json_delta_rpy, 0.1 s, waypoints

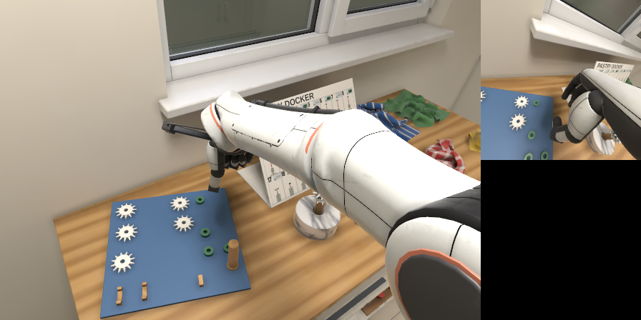R 725 33 173, 4 12 -99, 88 -48 -3, 32, tips 22 29 160, 22 104 161, 9 62 105, -14 57 94, -30 56 84. Base. Camera 165 193 725, 71 -28 -65, -33 -94 4

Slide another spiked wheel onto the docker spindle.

{"arm": {"position": {"x": 1.2, "y": 39.5, "z": -36.2}, "rotation": {"roll": -0.7, "pitch": -0.1, "yaw": -7.0}, "thumb": {"thumb_x": -0.3, "thumb_y": -0.1, "thumb_z": -0.8}, "index": {"index_x": -0.3, "index_y": 0.1, "index_z": 0.0}, "middle": {"middle_x": 0.0, "middle_y": -0.1, "middle_z": 0.1}, "ring": {"ring_x": -0.1, "ring_y": 0.7, "ring_z": -0.7}, "little": {"little_x": 0.4, "little_y": 0.0, "little_z": -0.1}}, "base": {"forward": 0.3, "left": 0.8, "turn_left": 0.0}}
